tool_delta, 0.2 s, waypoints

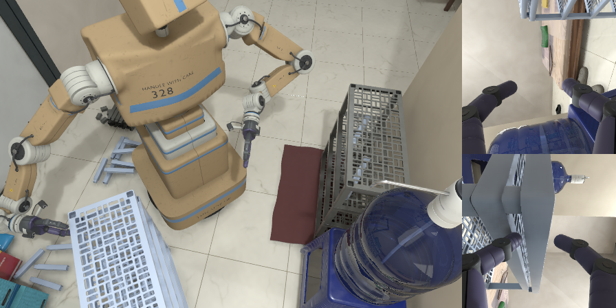R -539 950 348, 99 -1 -13, -1 -100 -1, 35, tips 0 -27 146, 0 25 146. L 38 906 576, -15 21 -97, 3 98 21, 50, tips 0 34 146, 0 -32 146. Camera 1588, -1 83 55, 100 1 0

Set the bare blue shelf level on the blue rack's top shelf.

R503501488500496500512t500494500i500508500 L468527478499482496497t500500501i500500501
